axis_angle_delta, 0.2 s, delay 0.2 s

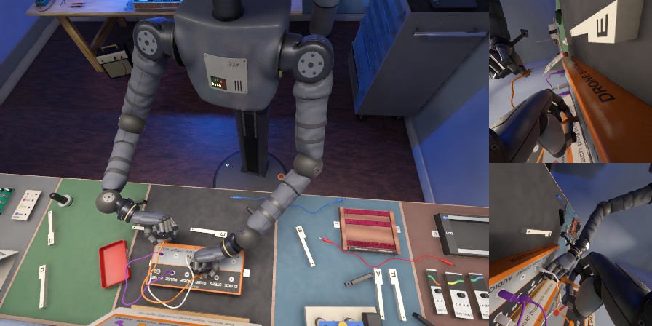R 574 -100 154, 68 56 -47, -64 77 0, 0, tips 18 35 107, 19 55 108, 7 45 62, -10 43 56, -22 42 51. L 643 14 60, 88 -12 -46, 9 99 -9, 0, tips 15 -36 106, 18 -56 110, 6 -45 62, -10 -43 56, -22 -41 51. Base. Camera 621 221 944, -43 -17 -88, -26 96 -6

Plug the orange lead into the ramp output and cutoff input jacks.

right position: 0.2 0.0 -0.1; rotation: -0.11 0.99 0.02 0.1; thumb: 0.1 0.7 -0.3; index: 0.1 -0.7 -0.4; middle: 0.0 -0.1 0.1; ring: 0.0 0.0 0.0; little: 0.0 0.0 0.1
left position: -0.2 -0.1 0.2; rotation: 0.98 0.19 -0.04 4.9; thumb: 0.6 -2.0 -1.3; index: 0.5 2.1 -1.6; middle: 0.0 0.0 0.0; ring: 0.0 0.0 0.0; little: 0.1 0.1 0.1
base: 0.0 0.0 0.0
